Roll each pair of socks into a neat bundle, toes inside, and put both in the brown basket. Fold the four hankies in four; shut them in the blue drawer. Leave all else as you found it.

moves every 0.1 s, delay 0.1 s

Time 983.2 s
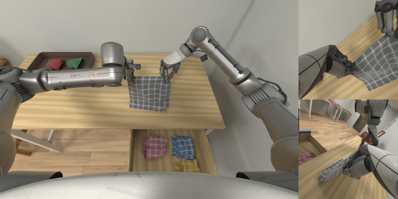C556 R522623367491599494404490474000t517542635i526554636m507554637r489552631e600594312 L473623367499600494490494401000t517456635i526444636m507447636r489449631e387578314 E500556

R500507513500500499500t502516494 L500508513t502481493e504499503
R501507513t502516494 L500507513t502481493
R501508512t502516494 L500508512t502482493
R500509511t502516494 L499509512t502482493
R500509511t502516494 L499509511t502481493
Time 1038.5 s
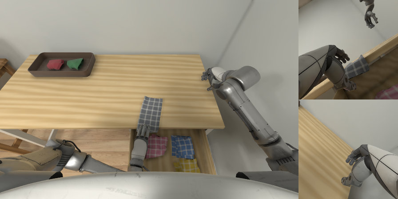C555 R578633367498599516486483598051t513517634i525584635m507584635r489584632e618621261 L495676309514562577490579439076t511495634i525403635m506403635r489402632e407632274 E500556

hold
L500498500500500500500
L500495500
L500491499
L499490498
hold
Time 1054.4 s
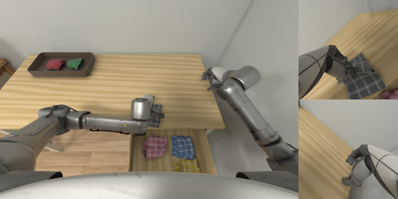C556 R578633366498599516486483598051t513517634i525584635m507584635r489584632e618621260 L499657338500600501482501402000t516462636i526447635m508446637r489449631e406614301 E500556

L499488498501501499500t502479493
L499488498t502479493
L499488499t502479493
L499488499t502479493
L499488499501501500500t502479493e500494506
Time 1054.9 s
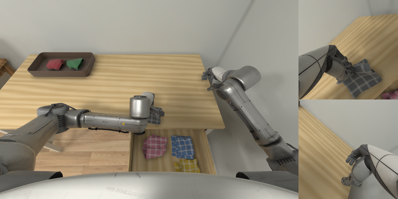C556 R578633366498599516486483598051t513517634i525584635m507584635r489584632e618621260 L499651338501600503482503402000t516462636i526447635m508446637r489449631e406612303 E500556

L499488499t502479493e500493507
L499489498t502479493e500495505
L499489498t502479493e501496504
L499488498t502479493
L499488499501501500500t502479493
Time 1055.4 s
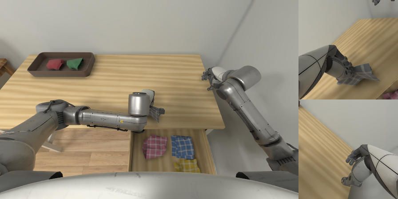C556 R578632366498599516486483598051t513517634i525584635m507584635r489584632e618620260 L499645338501600503481504402000t516462636i526447635m508446637r489449631e406610305 E500556

L499488499t502479493
L499488499t502479493
L499488498t502479493
L499489498501500500500t502479493
L500492499t502479493
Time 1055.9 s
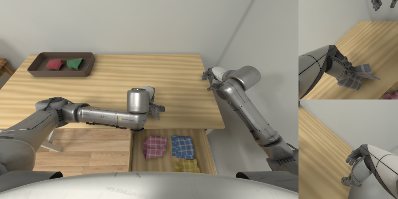C556 R578632366498599516486483598051t513517634i525584635m507584635r489584632e618621260 L499639337501600504480505402000t516462636i526447635m508446637r489449631e407608307 E500556

L500495499t502479493
L499497499t502479493
Lt502479493
Lt502479493
Lt502479493
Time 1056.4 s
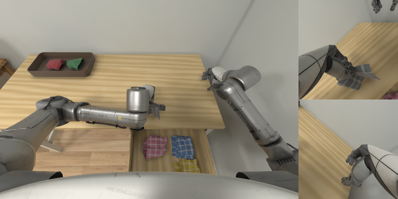C556 R578632366498599516486483598051t513517634i525584635m507584635r489584632e618621260 L499637337501600505480505402000t516462636i526447635m508446637r489449631e407608307 E500556

Lt502479493
Lt502479493
Lt502479493
Lt502479493
Lt502479493
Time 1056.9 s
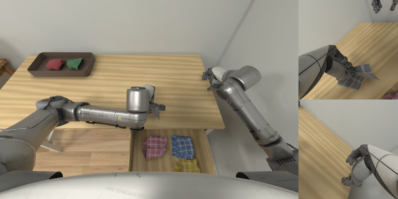C556 R578632366498599516486483598051t513517634i525584635m507584635r489584632e618621260 L499637337501600505480505402000t516462636i526447635m508446637r489449631e407608307 E500556

Lt502479493
Lt502479493
Lt502479493
Lt502479493
Lt502479493
Lt502479493
Lt502479493
L499499498501502499500t502479493
L498499497502505499500t502479493
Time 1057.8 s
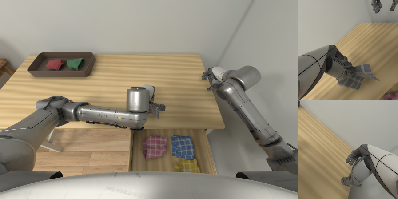C556 R578632366498599516486483598051t513517634i525584635m507584635r489584632e618621260 L499637337501600505480505402000t516462636i526447635m508446637r489449631e406608307 E500556

L497499496502507499500t502479493
L497500495502508499500t502479493e486493498
L497500494503509498500t502479493e484492498
L498499494503510498500t502479493
L497499494503510498500t502479493
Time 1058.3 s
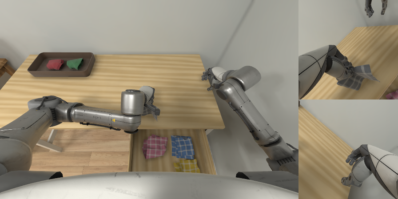C556 R578633366498599516486483598051t513517634i525584635m507584635r489584632e618621260 L499637336504599510466511407000t516462636i526447635m508446637r489449631e399605306 E500556

L497499494503509498500t502479493
L497499494503509498500t502479493
L497500493503509499500t502479493
L497500493503510499500t502480493
L497500494503510498500t502480493
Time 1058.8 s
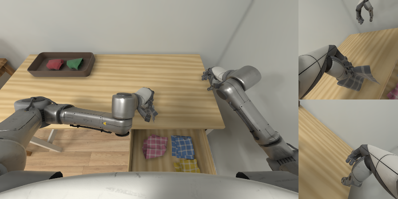C556 R578632366498599516486483598051t513517634i525584635m507584635r489584632e619620260 L498637333509599514450517415000t516462636i526447635m508446637r489449631e391602303 E500556

L497499494503509498500t502480493
L497499494502509498500t502480493
L498499494502509498500t502480493
L497500494502509498500t502480493
L497500493501510498500t502480493
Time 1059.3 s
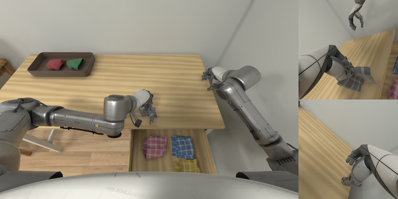C556 R578632366498599516486483598051t513517634i525584635m507584635r489584632e619621260 L497637330515597517436523426000t516462635i526447635m508446637r489449631e384599299 E500556

L497500493501510498500t502480493e486487497
L497500494501510497500t502480493
L497500494502510497500t502480493
L497500494502509498500t502480493
L498500493501509498500t502480493
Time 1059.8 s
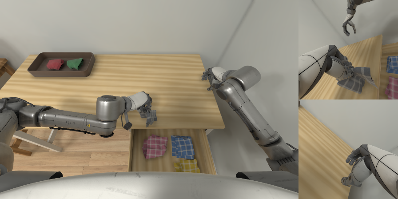C556 R578633366498599516486483598051t513517634i525584635m507584635r489584632e619621260 L496637327522596516425527440000t516462635i526447635m508446637r489449631e377594296 E500556

L498501493501510498500t502480493
L497501493501510498500t502480493
L497501492501509498500t502480493
L498500492502509497500t502480493
L498500492502510498500t502480493
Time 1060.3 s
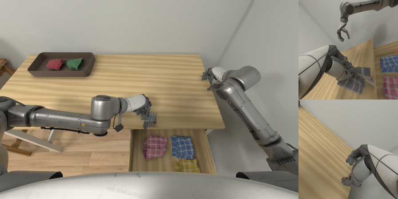C556 R578633366498599516486483598051t513517634i525584635m507584635r489584632e619621260 L495638324528595514417532455000t516462635i526447635m508446637r489449631e372590294 E500556

L497501491501510498500t502480493
L497502490500510498500t502480493
L498502488500510498500t502480493
L498503486500510498500t502480493
L497504485500509499500t502480493
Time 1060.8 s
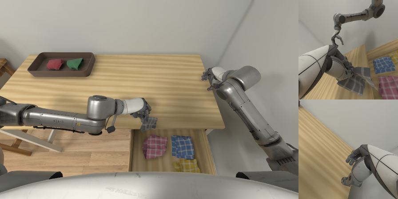C556 R578633366498599516486483598051t513517634i525584635m507584635r489584632e619621260 L494639318534593510411536472000t516462635i526447635m508446637r489449631e369585294 E500556

L497505484500509499500t502480493
L498505484500509499500t502480493
L498506485500508499500t502480493
L498506485500508499500t502480493
L498506484500508499500t502480493
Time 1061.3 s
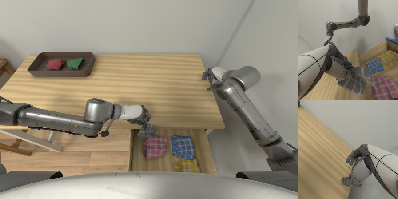C556 R578633366498599516486483598051t513517634i525584635m507584635r489584632e619621260 L493642310537593505408538487000t516462635i526447635m508446637r489449631e368582294 E500556

L498505485500507499500t502480493
L498504488500506499500t502480493
L499503491500504499500t502480493
L500501495500502500500t502480493
L500499497t502480493
